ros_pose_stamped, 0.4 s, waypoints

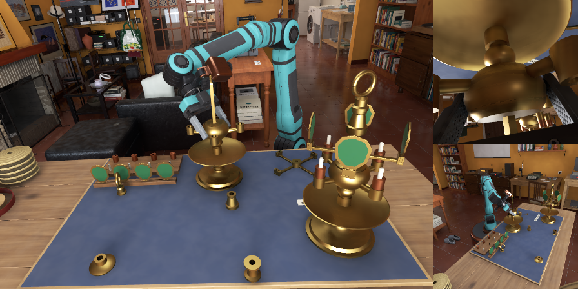R 704 -193 1036, 35 60 -72, -86 50 0, 83. Base. Camera 1446 59 1405, -83 -28 -47, -28 96 -8
pose: {position: {x: 0.7038, y: -0.1931, z: 1.0360}, orientation: {x: -0.461, y: 0.804, z: 0.187, w: 0.326}}
gripper: {position: 0.0834}
base: {forward: 0.0000, left: 0.0000, turn_left: 0.000}

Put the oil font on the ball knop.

pose: {position: {x: 0.7033, y: -0.1926, z: 1.0347}, orientation: {x: -0.461, y: 0.804, z: 0.188, w: 0.326}}
gripper: {position: 0.1039}
base: {forward: 0.0000, left: 0.0001, turn_left: 0.000}
